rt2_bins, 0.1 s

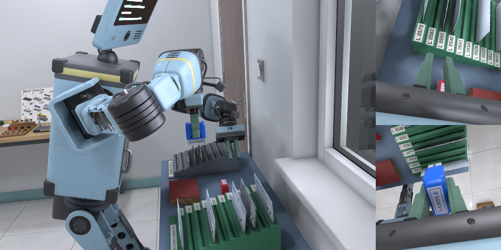R 321 -270 370, 0 2 -100, -1 -100 -2, 26. L 472 -39 187, 1 -71 -70, -100 0 -1, 18. Base. Camera 260 -1280 681, 4 96 -27, 99 -6 -8

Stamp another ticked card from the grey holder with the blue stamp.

0 128 128 128 128 128 128 255 129 147 129 128 128 127 213 128 128 128
